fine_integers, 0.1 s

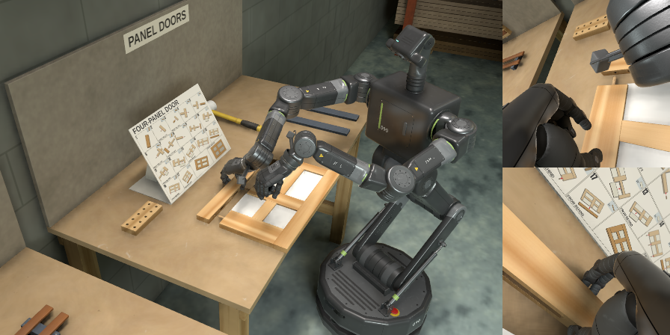R 620 -248 17, -20 -19 -96, 46 -89 8, 43, tips 14 17 124, 23 74 125, 5 75 125, -10 43 55, -22 42 50. L 645 -10 129, 0 0 -100, -91 42 0, 14, tips 15 -26 124, 15 -68 125, 6 -43 74, -10 -40 66, -22 -39 60. Base. Camera 1410 985 1100, -47 -67 -57, -82 57 1
62004,-24849,1694,28959,6866,-3605,4252,1431,1712,12378,2295,7446,12514,526,7483,12508,-987,4286,5549,-2191,4199,5033,64502,-1007,12871,16884,-26449,10,1431,1483,-2623,12416,1541,-6767,12534,649,-4342,7420,-977,-4022,6611,-2164,-3943,6000,0,0,0

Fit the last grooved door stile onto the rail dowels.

61757,-24611,1437,28866,6822,-3442,2719,1876,4944,11499,2164,5746,12116,511,5818,11993,-997,4306,5519,-2123,4115,5080,64573,-1067,12822,16886,-26451,-11,1426,1439,-2600,12409,1533,-6758,12528,641,-4343,7430,-978,-4023,6614,-2148,-3944,6011,13,-5,0
